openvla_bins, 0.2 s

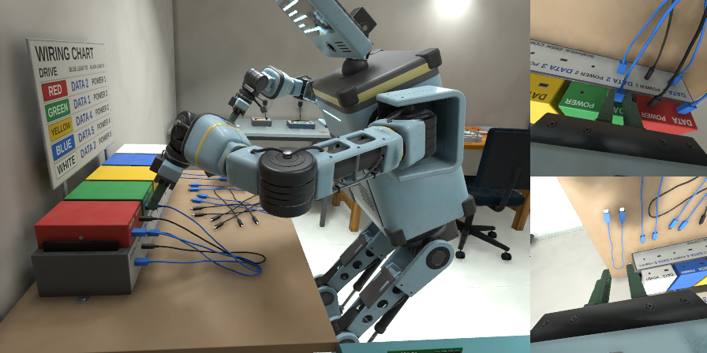R -146 -194 1340, -54 81 23, 11 34 -93, 28. L -271 64 839, -51 83 24, 10 33 -94, 16. Base. Camera 1288, 5 -94 -34

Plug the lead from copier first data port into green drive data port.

128 128 128 128 128 128 65 132 128 129 128 128 128 0 128 128 128
